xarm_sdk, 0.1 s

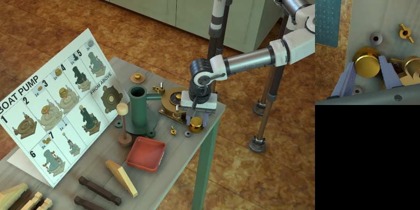R 714 -113 789, 0 1 -100, 16 -99 -1, 42. Camera 1557 1 1787, -65 -19 -74, -29 96 0
arm.set_servo_cartesian([713.7, -112.8, 788.9, -179.6, -0.3, 9.0])
arm.set_gripper_position(328)

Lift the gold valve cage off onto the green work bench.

arm.set_servo_cartesian([713.7, -112.8, 788.9, -179.7, -0.2, 9.0])
arm.set_gripper_position(467)
